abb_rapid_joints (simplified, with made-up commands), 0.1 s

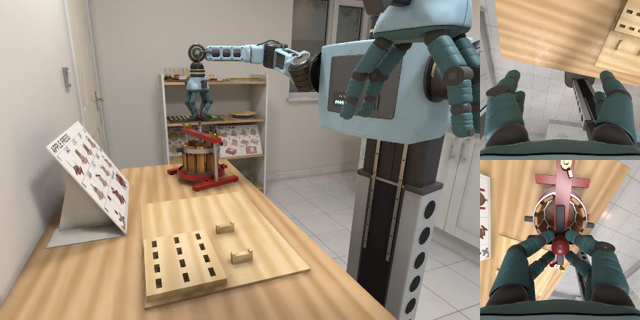R joints 56 115 -59 92 -76 90 -31, 276 -624 1063, 0 0 -100, -98 -19 0, 15, tips 18 -15 131, 19 16 131, -19 15 131, -19 -16 131. L joints 123 66 -96 109 -69 108 -45, 410 290 1167, 0 0 -100, 0 -100 0, 112, tips 19 66 131, 19 -66 131, -19 -66 131, -19 66 131. Torso joints 725. Base. Camera 747 483 1212, -49 -82 -28, -86 51 0
T_ROB_R: MoveAbsJ [56.5,115.5,-58.8,91.7,-76.2,89.8,-30.6], v10, fine, tool0;
T_ROB_R: g_MoveTo 14.8;
T_ROB_R: Set_thumb [18.5,-15.4,131.3];
T_ROB_R: Set_index [18.6,15.6,131.1];
T_ROB_R: Set_middle [-18.6,15.5,131.2];
T_ROB_R: Set_ring [-18.6,-15.9,131.0];
T_ROB_L: MoveAbsJ [122.7,66.1,-96.3,108.6,-69.4,107.9,-45.0], v10, fine, tool0;
T_ROB_L: g_MoveTo 111.7;
T_ROB_L: Set_thumb [18.6,66.1,131.0];
T_ROB_L: Set_index [18.6,-66.1,131.1];
T_ROB_L: Set_middle [-18.6,-66.1,131.1];
T_ROB_L: Set_ring [-18.6,66.1,131.0];
Set_torso [725.0];
Set_base [0.0,0.0,0.0];

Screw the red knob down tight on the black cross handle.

T_ROB_R: MoveAbsJ [58.5,115.3,-59.9,92.0,-77.0,90.2,-72.0], v80, fine, tool0;
T_ROB_R: g_MoveTo 15.3;
T_ROB_R: Set_index [18.6,15.7,131.1];
T_ROB_R: Set_middle [-18.6,15.9,131.3];
T_ROB_R: Set_ring [-18.6,-15.8,131.1];
Set_base [-0.1,-0.1,0.0];
